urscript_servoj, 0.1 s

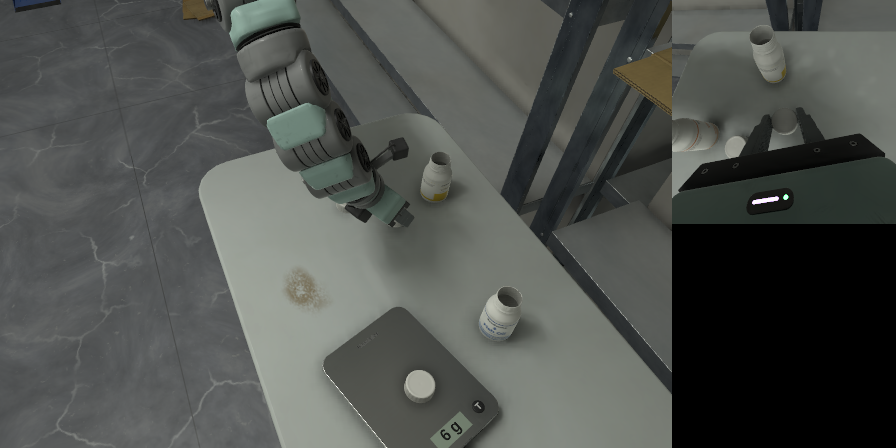R joints 11 32 29 -12 34 -21 52, 618 -309 48, 44 36 -82, 64 -77 0, 43. Torso joints 285. Base. Camera 479 -906 759, 3 63 -78, 100 -6 0
servoj([0.1898, 0.5499, 0.4978, -0.2009, 0.5890, -0.3616, 0.9162])
rq_move(156)
set_torso([0.285])
set_base([0.000, 0.000, 0.0000])

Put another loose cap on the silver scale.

servoj([0.1954, 0.5625, 0.5077, -0.1939, 0.5319, -0.3767, 0.9497])
rq_move(170)
set_base([0.000, 0.000, -0.0003])
